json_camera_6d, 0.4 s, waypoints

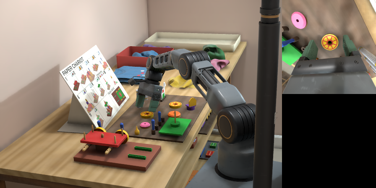R 21 54 2036, -24 97 10, -65 -24 72, 74. Base. Camera 815, -5 -94 -35
{"arm": {"position": [0.021, 0.054, 2.036], "rotation": [-0.723, -0.108, -0.683, -0.648, -0.237, 0.723], "gripper": 0.074}, "base": [0.000, 0.000, 0.000]}

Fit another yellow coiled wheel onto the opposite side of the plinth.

{"arm": {"position": [0.022, 0.079, 2.045], "rotation": [-0.725, -0.106, -0.681, -0.647, -0.237, 0.725], "gripper": 0.074}, "base": [0.000, 0.000, 0.000]}
